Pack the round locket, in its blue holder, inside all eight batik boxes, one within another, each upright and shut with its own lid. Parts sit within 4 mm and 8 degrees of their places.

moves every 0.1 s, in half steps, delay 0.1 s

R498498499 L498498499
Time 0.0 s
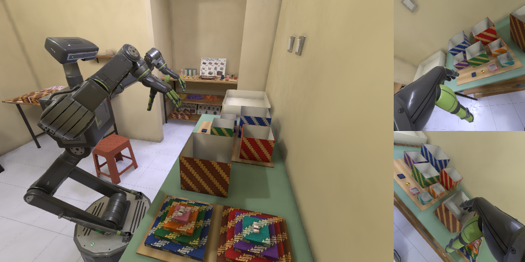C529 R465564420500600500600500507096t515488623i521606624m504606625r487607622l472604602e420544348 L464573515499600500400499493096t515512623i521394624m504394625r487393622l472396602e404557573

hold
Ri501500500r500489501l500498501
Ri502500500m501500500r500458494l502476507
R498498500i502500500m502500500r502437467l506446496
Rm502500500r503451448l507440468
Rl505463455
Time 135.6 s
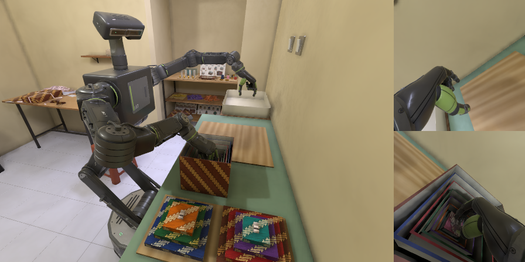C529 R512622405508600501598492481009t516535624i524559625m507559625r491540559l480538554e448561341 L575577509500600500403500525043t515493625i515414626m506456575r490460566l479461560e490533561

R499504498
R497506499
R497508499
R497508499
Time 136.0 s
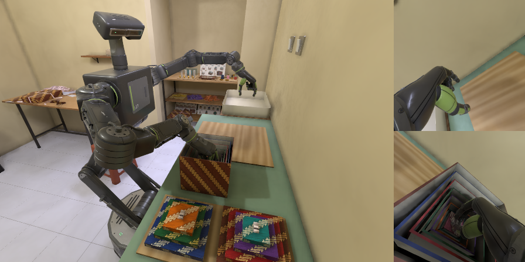C529 R512623404508600501598492481009t516535624i524559625m507559625r491540559l480538554e448561341 L575577509500600500403500525043t515493625i515414626m506456575r490460566l479461560e490533561

R497504499
R498504501
R500506500497500499500
R498508501
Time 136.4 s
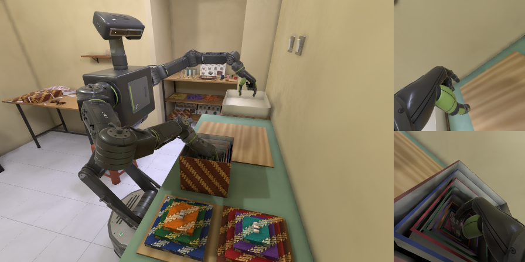C529 R512625405508600500598492481009t516535624i524559625m507559625r491540559l480538554e448562342 L575577509500600500403500525043t515493625i515414626m506456575r490460566l479461560e490533561

R498508501
R498508501498500501500
R498504501496500500500
R497502499496500500500
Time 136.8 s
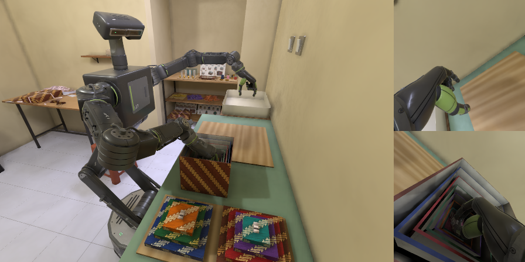C529 R512627405508600499598492481009t516535624i524559625m507559625r491540559l480538554e449563343 L575577509500600500403500525043t515493625i515414626m506456575r490460566l479461560e490533561

R497500499
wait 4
Rt500508498i499497499m500496498l500500501
R497496499t501500500i500499500m500499500l500500501
R497494499t500498500i500502500m500502500l500500499
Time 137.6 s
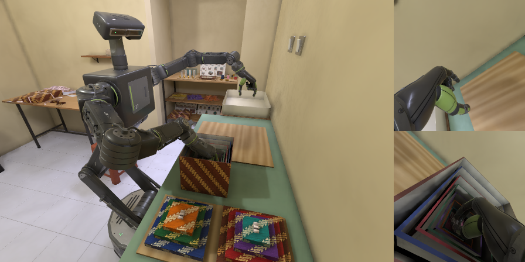C529 R512627405508600497598492481010t516534624i524560625m507559626r491540559l479538554e450563343 L575577509500600500403500525043t515493625i515414626m506456575r490460566l479461560e490533561

R497490499t500496500i500504500m500504500l500500499
R497484499i500505500m500505500
R499474498t500497500i500502500m500504500r500500501l501500501
R499454498t500498500r500500503l500500503
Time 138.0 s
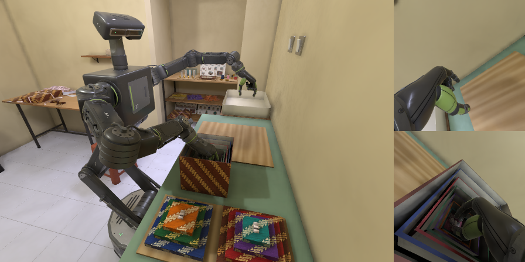C529 R512625405508600497598492481018t516531625i524564625m507564626r491540559l479538554e450563343 L575577509500600500403500525043t515493625i515414626m506456575r490460566l479461560e490533561

R497434499i500500501m499501500r500500504
R497414499l500500502e501448497
R499402498i500501500r500500502l500501503
R497398499r500500502
